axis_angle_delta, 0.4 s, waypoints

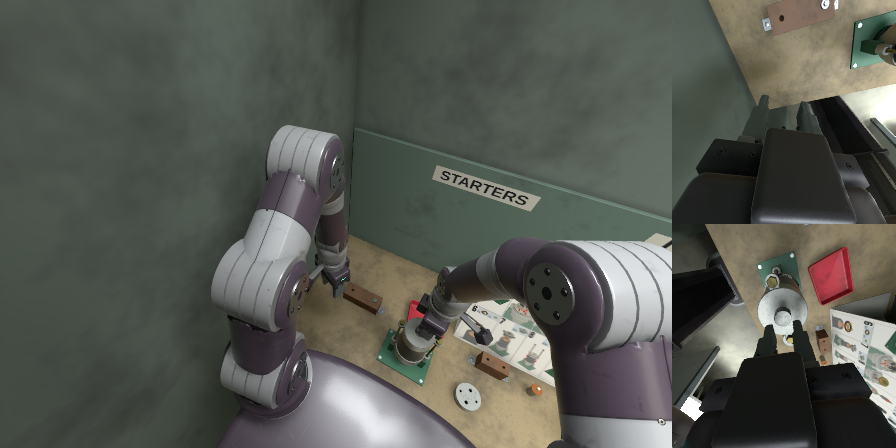R 335 -40 253, 0 0 -100, 99 -11 0, 26. L 337 231 222, -1 0 -100, -43 -90 0, 42. Base. Camera 10 39 928, 57 32 -75, 48 -88 0

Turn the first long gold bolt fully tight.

right position: 0.0 -3.4 -0.2; rotation: -0.02 -0.02 1.00 17.9
left position: 0.0 0.0 0.0
base: 0.0 0.0 0.0
